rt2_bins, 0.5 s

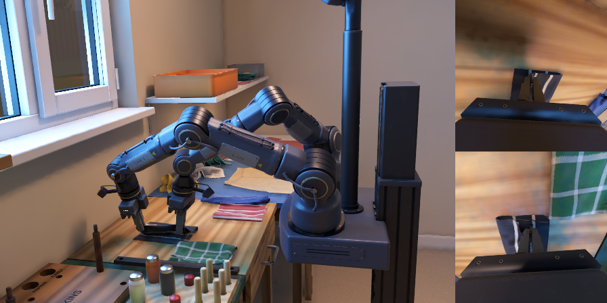R 487 110 798, 15 -5 -99, 4 100 -5, 4. L 622 112 797, -6 -30 -95, 7 -95 29, 5. Base. Camera -9 1355 1353, 25 -94 -23, -97 -25 -4

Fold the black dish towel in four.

0 127 133 119 131 137 128 242 129 132 119 151 127 128 255 128 128 128
